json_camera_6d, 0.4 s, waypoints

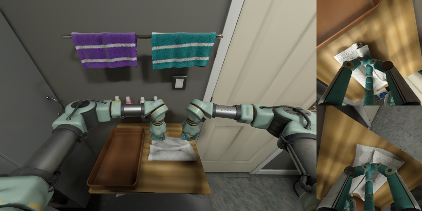R 169 190 626, 0 73 68, -1 68 -73, 0, tips 0 -3 146, 4 7 146, -9 4 144. L -3 189 628, 0 73 68, 2 -68 73, 1, tips 0 2 146, 5 -6 147, -13 -7 144. Base. Head 0 35. Camera 598, 0 -82 -58
{"right": {"position": [0.169, 0.190, 0.626], "rotation": [1.000, 0.010, -0.008, -0.012, 0.682, -0.731], "gripper": 0.000, "thumb": [0.000, -0.003, 0.146], "index": [0.004, 0.007, 0.146], "middle": [-0.009, 0.004, 0.144]}, "left": {"position": [-0.003, 0.189, 0.628], "rotation": [-1.000, -0.011, 0.012, 0.016, -0.679, 0.734], "gripper": 0.001, "thumb": [0.000, 0.002, 0.146], "index": [0.005, -0.006, 0.147], "middle": [-0.013, -0.007, 0.144]}, "base": [0.000, 0.000, 0.000], "head": [0.000, 0.610]}

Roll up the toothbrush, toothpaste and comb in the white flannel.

{"right": {"position": [0.169, 0.188, 0.620], "rotation": [1.000, 0.010, -0.007, -0.012, 0.685, -0.729], "gripper": 0.000, "thumb": [0.000, -0.001, 0.145], "index": [0.003, 0.003, 0.144], "middle": [-0.011, 0.006, 0.144]}, "left": {"position": [-0.003, 0.187, 0.622], "rotation": [-1.000, -0.013, 0.011, 0.017, -0.684, 0.730], "gripper": 0.007, "thumb": [0.000, -0.014, 0.136], "index": [-0.015, 0.009, 0.132], "middle": [0.003, 0.002, 0.135]}, "base": [0.000, 0.000, 0.000], "head": [-0.002, 0.610]}
